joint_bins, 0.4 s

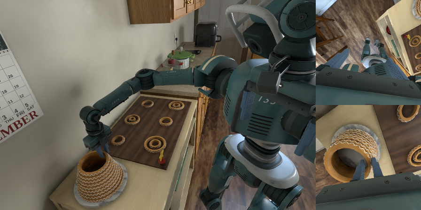R joints 86 40 -94 65 -90 83 83, 575 -307 141, -1 0 -100, -85 -53 1, 22. L joints 152 45 -99 120 -35 100 -104, 245 154 470, 0 0 -100, 0 -100 0, 110. Torso joints 492. Base. Camera 552 310 715, -33 -78 -53, -90 43 -7

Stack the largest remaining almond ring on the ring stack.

134 131 130 133 129 134 130 50 128 128 128 128 128 128 128 255 128 128 128 128
